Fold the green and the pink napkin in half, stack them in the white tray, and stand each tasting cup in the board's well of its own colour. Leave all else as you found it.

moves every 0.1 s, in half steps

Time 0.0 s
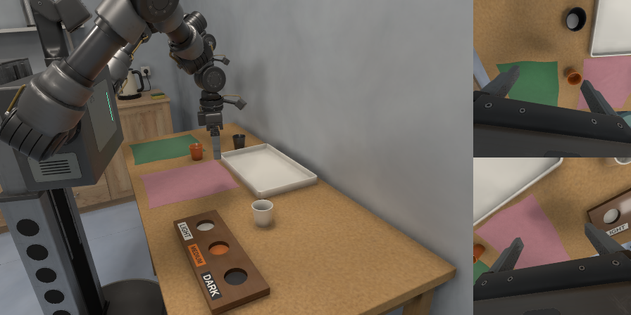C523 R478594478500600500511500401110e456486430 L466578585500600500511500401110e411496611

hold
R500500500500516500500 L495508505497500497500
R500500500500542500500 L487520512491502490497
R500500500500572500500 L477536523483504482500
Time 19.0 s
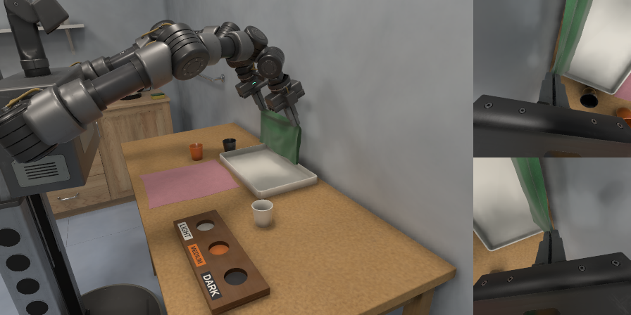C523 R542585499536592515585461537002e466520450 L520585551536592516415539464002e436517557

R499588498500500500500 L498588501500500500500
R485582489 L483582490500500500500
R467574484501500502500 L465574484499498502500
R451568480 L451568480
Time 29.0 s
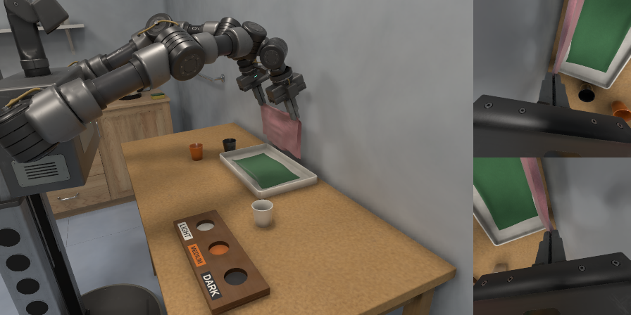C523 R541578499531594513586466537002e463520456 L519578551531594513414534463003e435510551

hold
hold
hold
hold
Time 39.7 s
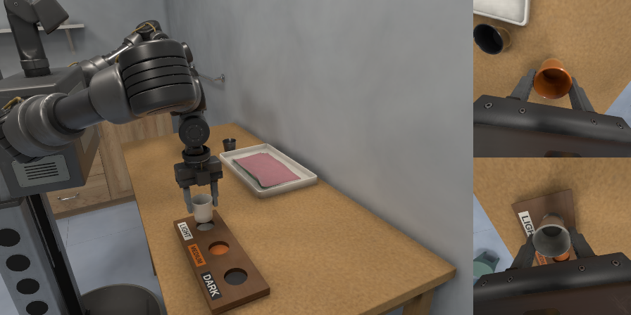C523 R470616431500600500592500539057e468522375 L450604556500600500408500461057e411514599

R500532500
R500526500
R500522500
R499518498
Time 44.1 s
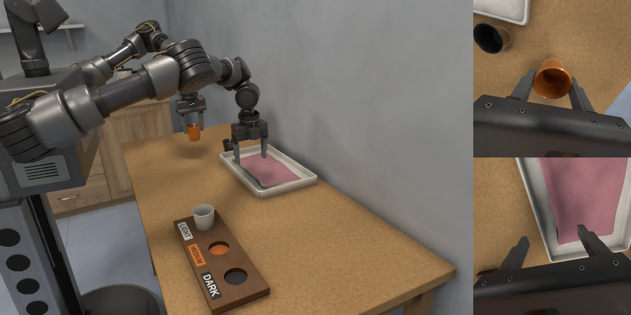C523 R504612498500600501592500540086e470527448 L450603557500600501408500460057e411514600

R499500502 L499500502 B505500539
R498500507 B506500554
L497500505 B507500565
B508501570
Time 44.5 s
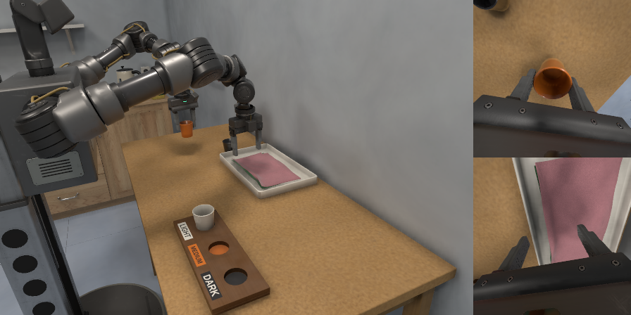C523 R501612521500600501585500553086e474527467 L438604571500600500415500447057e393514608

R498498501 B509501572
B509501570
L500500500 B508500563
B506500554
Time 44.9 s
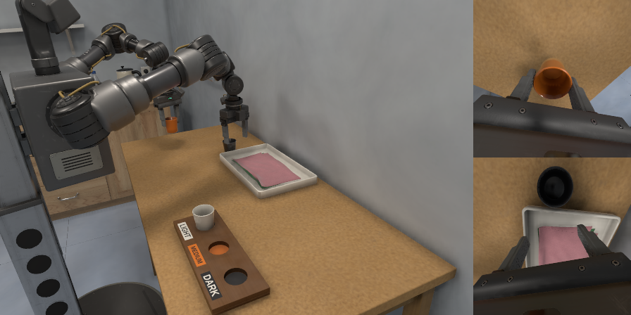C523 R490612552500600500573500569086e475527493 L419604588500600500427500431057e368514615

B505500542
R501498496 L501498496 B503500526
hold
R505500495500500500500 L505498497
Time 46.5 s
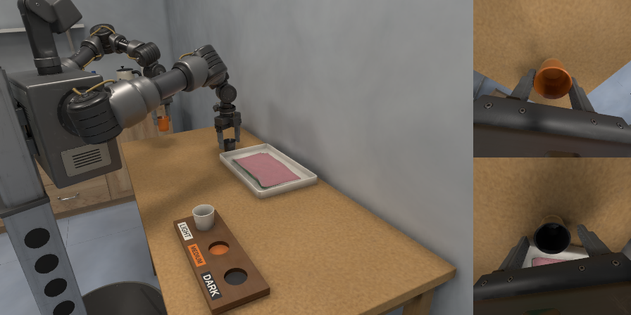C523 R484624564500600500567500575086e474535506 L411604594500600500433500425057e357514616

R500508500
hold
R500498500500500500461
hold
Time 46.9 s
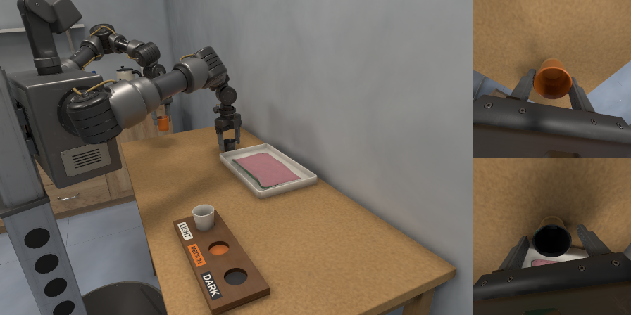C523 R484625564500600500567500575081e474536506 L411604594500600500433500425057e357514616

hold
hold
hold
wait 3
R499482498 L511500485
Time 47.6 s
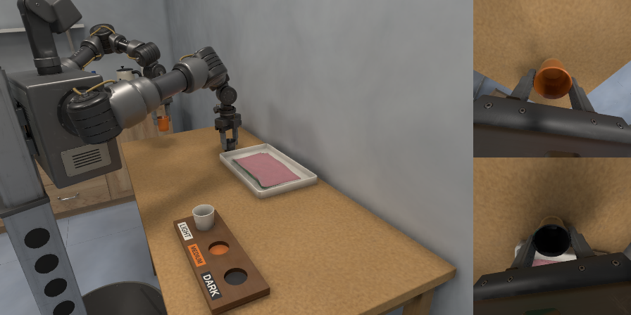C523 R485625564500600500567500575057e474536506 L411604594500600500433500425057e357514616

R499460498 L523500469
R500428500 L540500446
R503410495 L552500429
R521410478 L562500413
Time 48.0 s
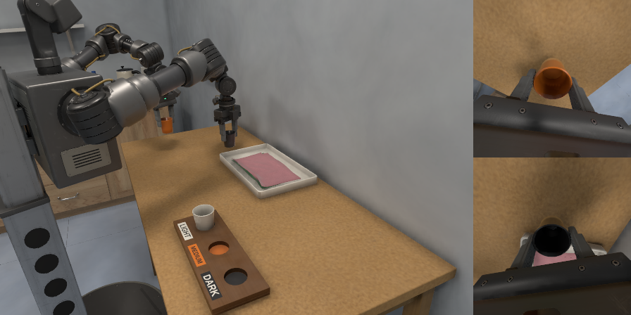C523 R485613564500600500566500575057e473528505 L417604585500600501433500425057e367514612

R544426453 L567500408e589494444
R567456431 L570500405e589494435
R578482420 L572500405e586498432
R578498420 L570502405e583504429
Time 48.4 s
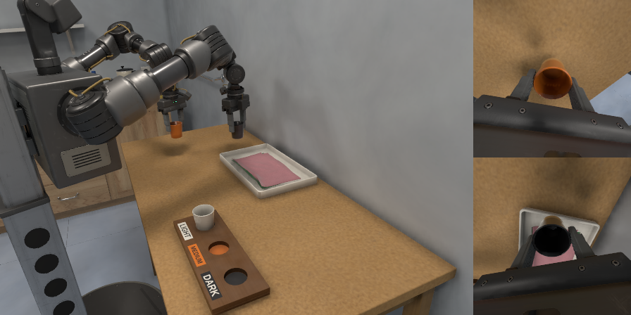C523 R496603553500600500567500575057e481521494 L431604567500600501433500425057e384513600

R572500427 L569502408e578506426
R556500444 L562502413e570506426
R539500459 L556500421e558506431
R521498478 L544500439e545504443
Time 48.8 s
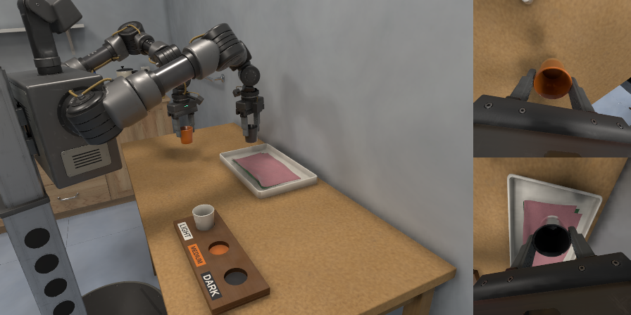C523 R508604542500600500566500575057e488520484 L444604551499600501433500425057e398514586

L531500459
L515500479
hold
R498500501 L500498500
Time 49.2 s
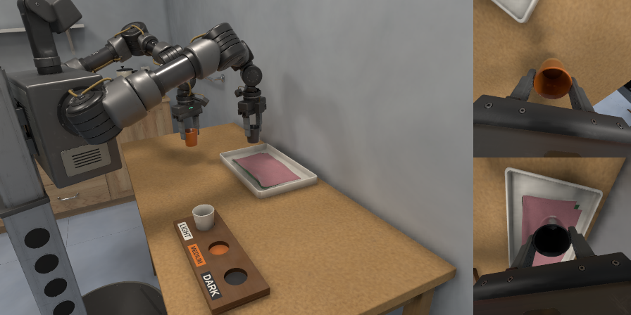C523 R509604541500600500567500575057e488520483 L448605545500600500433500425057e402515581

hold
hold
B500500498
B501500492
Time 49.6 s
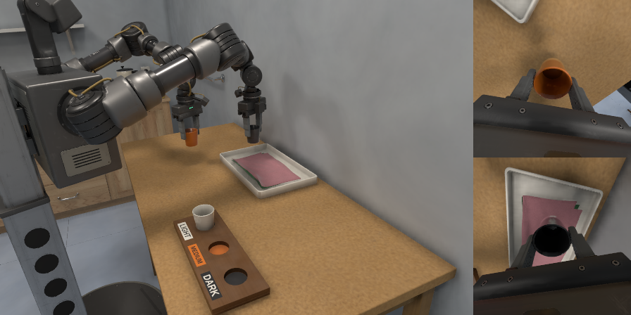C523 R509604540500600500567500575057e488520483 L448604545500600500433500426057e402515581

B502500484
B502500475
R503500497 L503500497 B503500466
R501498496 L501500496 B504500458
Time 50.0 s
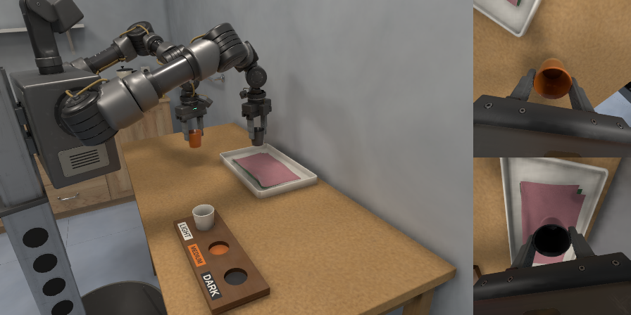C523 R513604531500600500571500570057e490520475 L453604540500600500429500430057e410515578

B505500450
B505500444
R499500498 B505500437
B506500433
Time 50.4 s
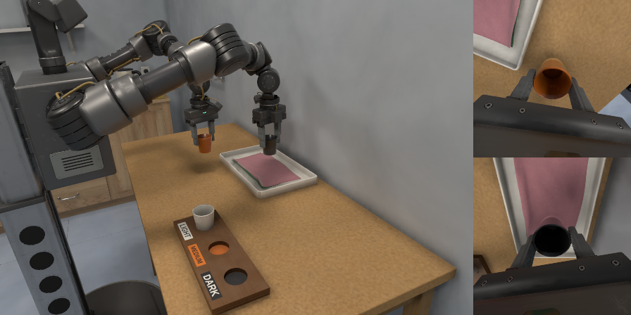C523 R523604506500600500582500558057e490520455 L465605524500600500418500443057e428515569

L499498498 B507499427
R499498498 B507499422
B507499420
B508499418
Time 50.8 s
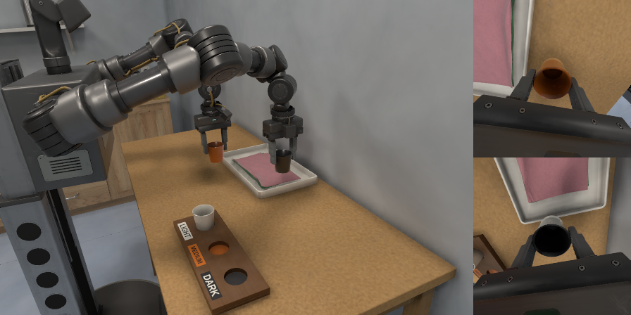C523 R528604470500600500593500538057e485520427 L476605501500600500407500462057e451515553

L498498499 B508499416
B508499414
B508499415
B508499417
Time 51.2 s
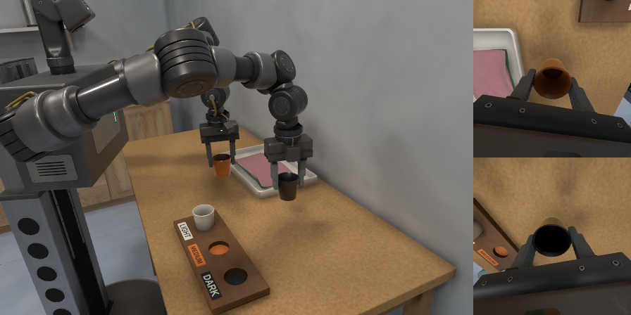C523 R525604430500600500599500514057e473520399 L482605472500600500401500486057e470515529

B507499417
B507499421
B507499425
B506499430
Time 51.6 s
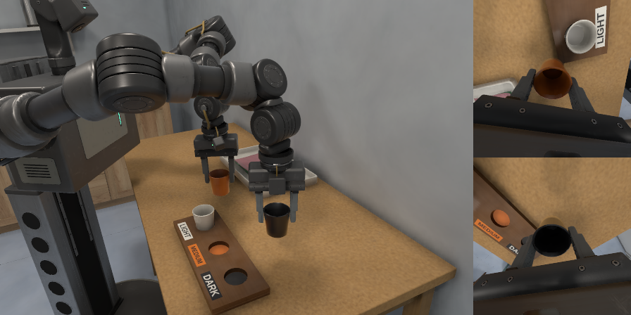C523 R513604393500600500600500490057e455520375 L481604445500600500400500510057e483515503

B505499436
B505499442
B505499448
B504499455
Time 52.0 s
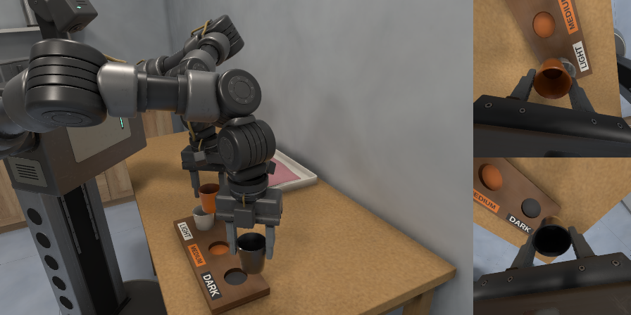C523 R499604369500600500596500473057e438520361 L476604425500600500404500527057e488515482

R502500501 B503499462
L501500502 B503499471
R501498504 L501498504 B502499480
R501498504 B501500489
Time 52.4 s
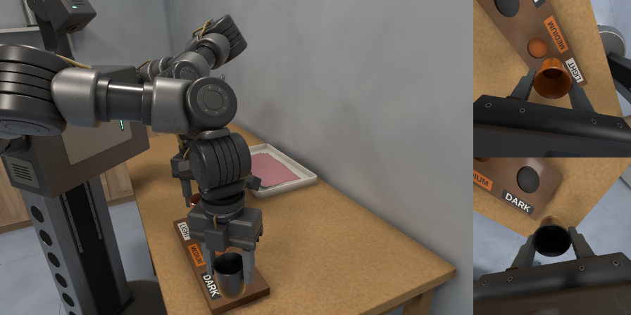C523 R490604357500600500593500464057e429520355 L472605415500600500407500536057e490515471

hold
R501498504
L501500502
hold
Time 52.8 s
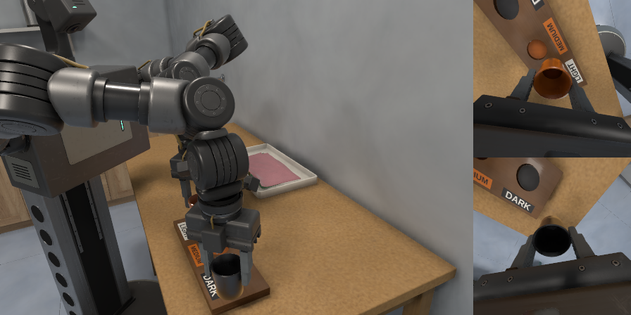C523 R489604357500600500593500464057e429520355 L472605415500600500407500536057e490515470

hold
hold
R497498488 L508498490
R495498474 L517498477
R493498456 L527500460
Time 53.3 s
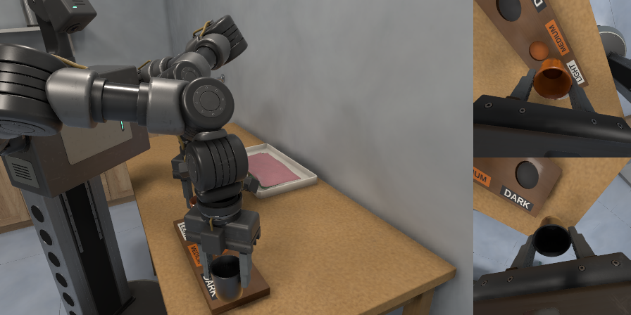C523 R489603355500600500593500464057e428520355 L474604413500600500407500536057e489515469

R491500449 L531500453
R492500453 L530500455
R493500467 L522498467
R497498482 L512498484
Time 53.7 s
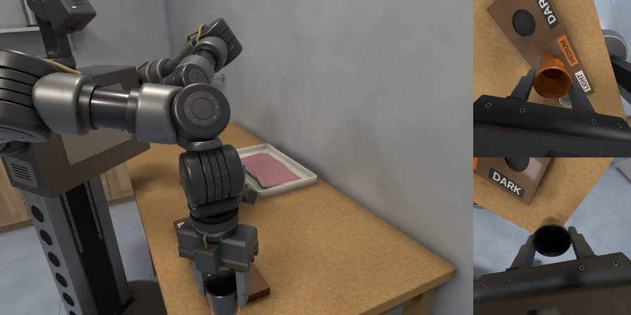C523 R488604346500600500593500464057e427521353 L479605405500600501407500536057e486517464

L505498495
hold
hold
hold
L502514506
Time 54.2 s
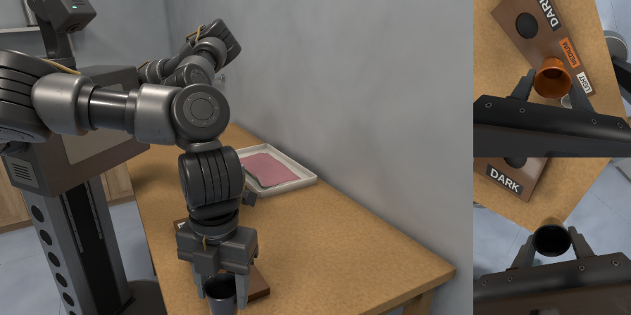C523 R488604345500600500593500464057e427521353 L480605404500600500407500536057e485517463

L503532512
L506550517
L506556517
L503552512
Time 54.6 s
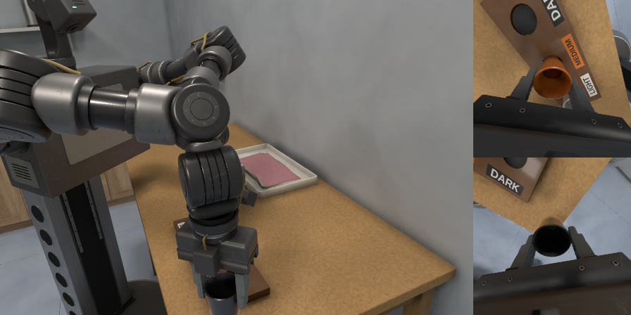C523 R488604345500600500593500464057e427521353 L481613407500600500407500536057e488522464

L500544506
L499534502e503518495
L498526501
L500520500
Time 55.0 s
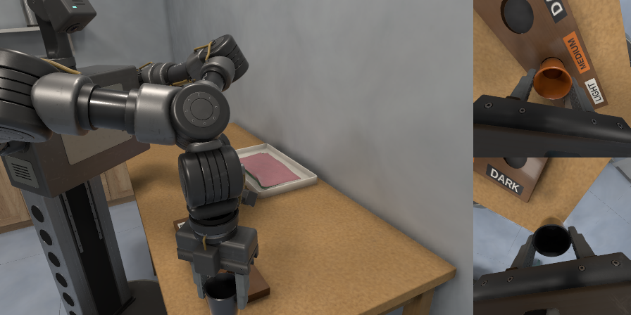C523 R488604345500600500593500464057e427521353 L481620407500600500407500536057e490526464

L500518500
hold
L500504500
hold
hold
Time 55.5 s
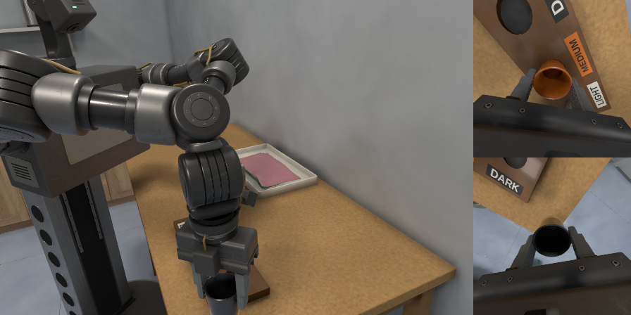C523 R488604345500600500593500464057e427521353 L481623407500600500407500536057e490528463

L500498500500500500519
hold
hold
L499500502
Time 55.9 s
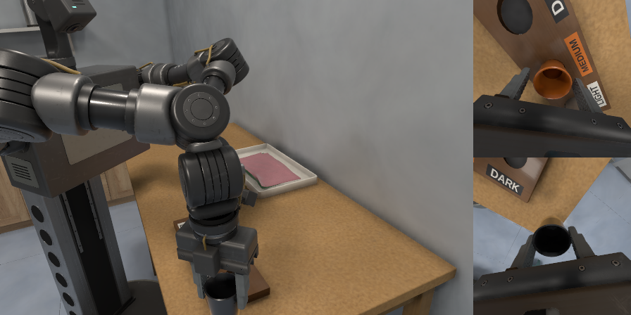C523 R488604345500600500593500464057e427521353 L481623407500600500407500536076e490528463

hold
hold
R501500510 L500490500
R503500528 L500474500
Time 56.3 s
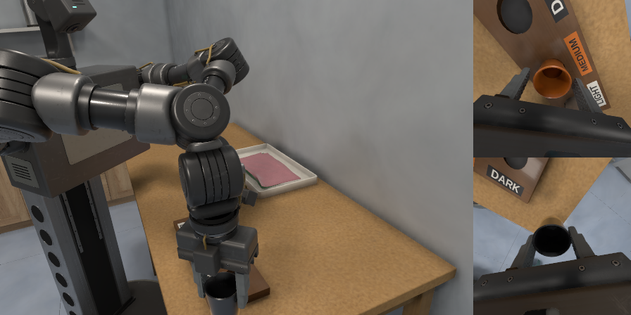C523 R488604346500600500593500464057e427521353 L481622407500600500407500536076e490528463

R506500554 L499450502
R509500582 L494430510
R512500602 L485428531
R514500616 L469450562e519454551
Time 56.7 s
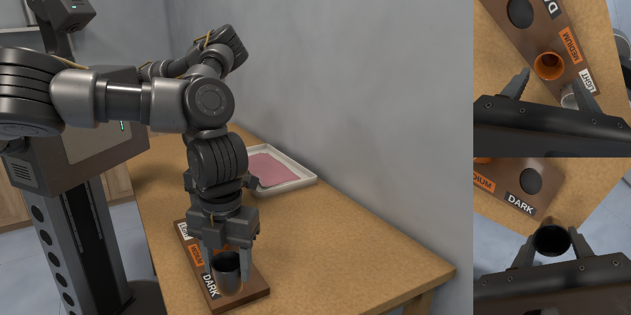C523 R489604362500600500593500464057e429520355 L479609411501600500407500536076e490520467

R514502616 L457478588e530470560
R513502612e528494544 L450492602e535482563
R512502594e522484546 L452498599e532490558
R508500568e516482539 L453500591501500502500e525492549
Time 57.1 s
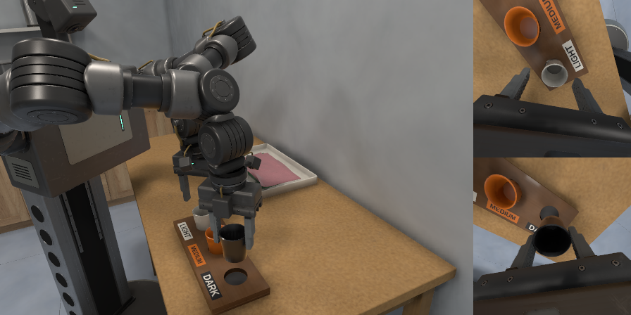C523 R492604382500600500593500464057e434519364 L470608429501600500407501536076e496516478

R504500540 L460502577
R501498518 L469500556
L480500534
R500500500
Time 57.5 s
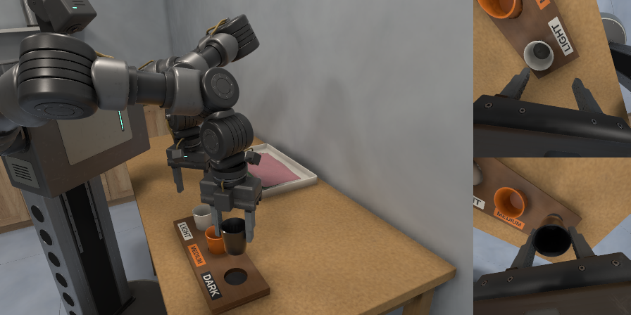C523 R492604386500600500593500464057e435518367 L464608439500600500407500536076e498515484

hold
hold
hold
R497514495
R495532489
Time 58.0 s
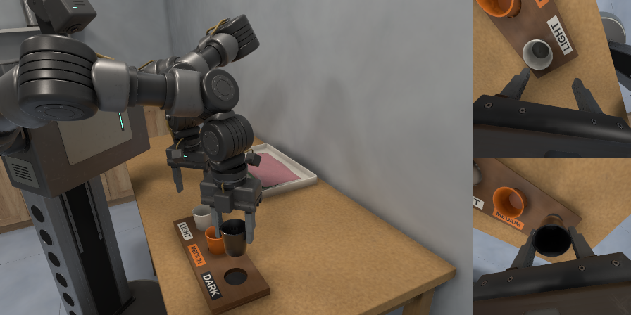C523 R492606385500600500593500464057e435518367 L464608439500600500407500536076e498515484

R494552483
R493558481 L500500500
R495554487
R497544495
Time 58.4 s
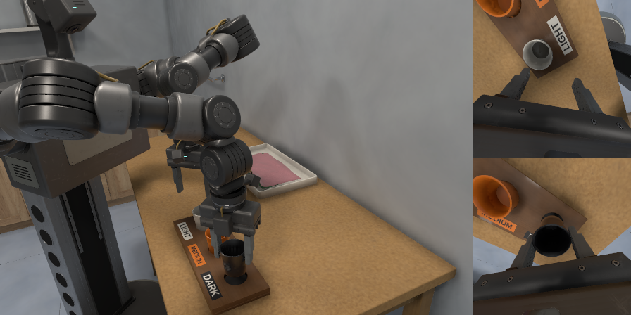C523 R491617382500600500593500464057e435525363 L464608439500600500407500536076e498515484

R500534500
R500526500
R500522500
R500518500
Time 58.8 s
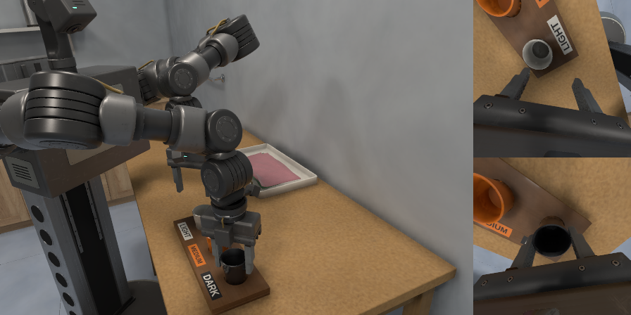C523 R491622382500600500593500464057e436529363 L464608439500600500407500536076e498515484

R500510500
R500504500
hold
hold
R498502501500500500519
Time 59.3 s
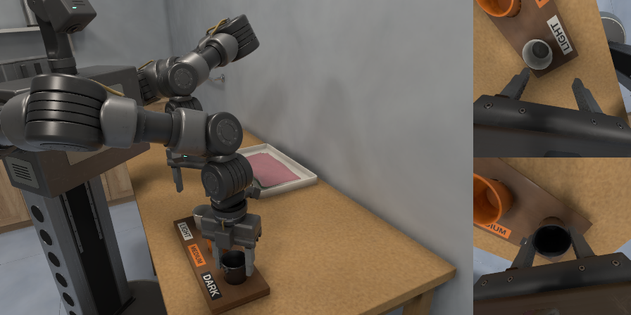C523 R491623382500600500593500464057e437530363 L464608439500600500407500536076e498515484

hold
hold
hold
hold
hold
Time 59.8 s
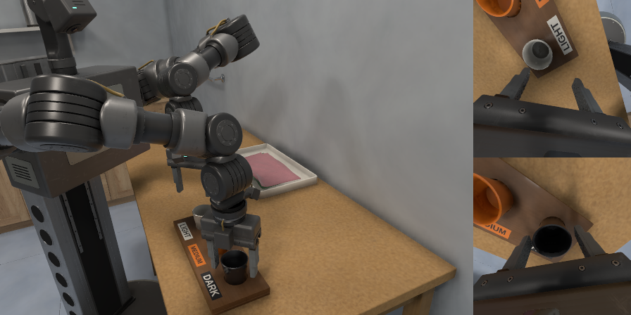C523 R491623382500600500593500464076e437530362 L464608439500600500407500536076e498515484

R500496500500500500504
R500482500
R500462500500500500509
R500434500e489450507
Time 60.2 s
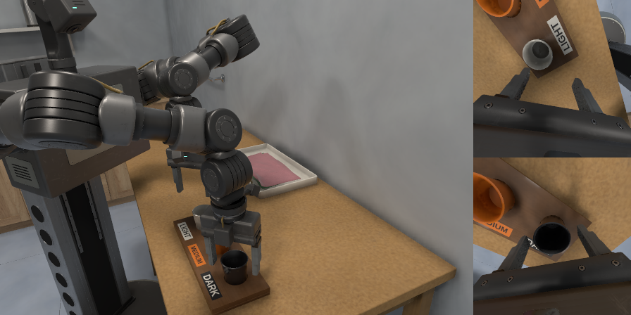C523 R491620382500600500593500464089e436528363 L464608439500600500407500536076e498515484

R500412500500500500508
R501402502
R501406502500500500503
R500422500
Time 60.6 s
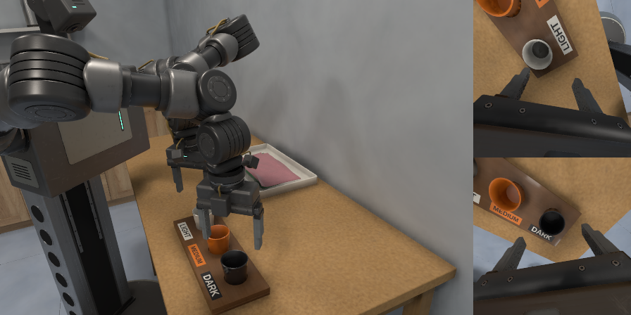C523 R491603382500600500593500464100e433516365 L464608440500600500407500536076e498515484

R500444500
R500472500 L500500500
R500490500
hold
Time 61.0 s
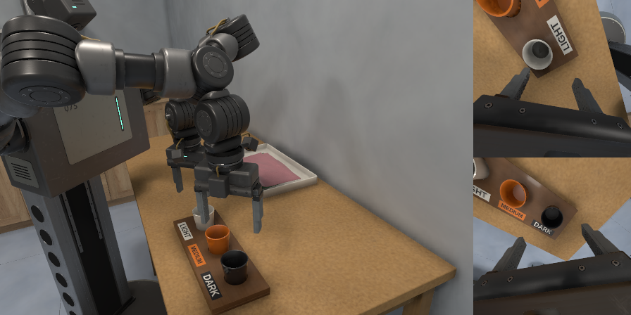C523 R491595382500600500593500464100e432512366 L464608440500600500407500536076e498515484

hold
L496490507500500500504
L490478517500500500512
L485462529
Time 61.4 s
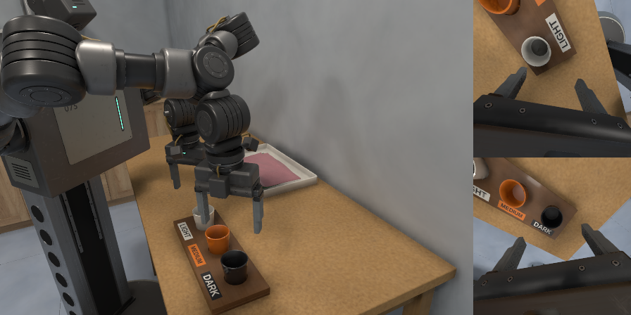C523 R491595382500600500593500464100e432512366 L463605441500600500407500536088e498513485

L479454539500500500510
L478448543
L478450541500500500503
L484458533
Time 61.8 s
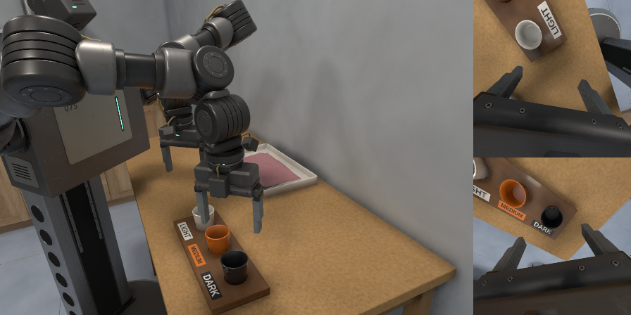C523 R491595382500600500593500464100e432512366 L459596449500600499407501536100e497506492

L488472524
L493486514
hold
L500498500
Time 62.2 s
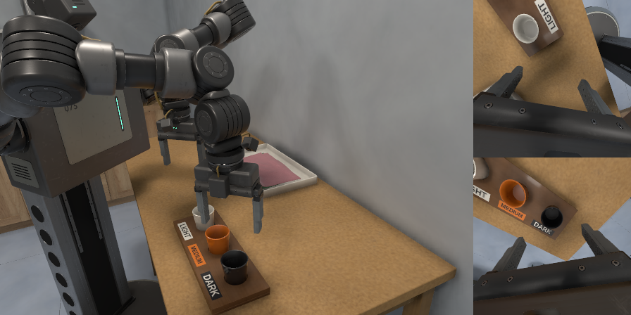C523 R491595382500600500593500464100e432512366 L458593451500600500407500536100e497503495

hold
hold
hold
hold
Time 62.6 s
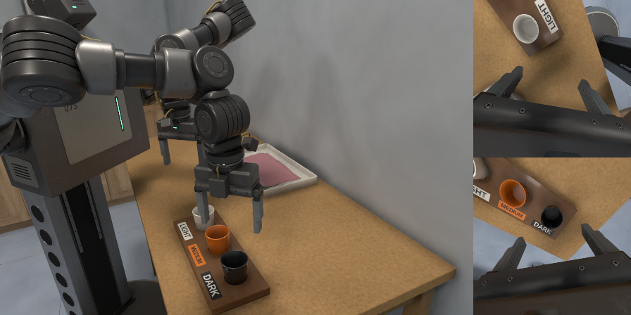C523 R491595382500600500593500464100e432512366 L458593451500600500407500536100e496503495

hold
hold
hold
hold
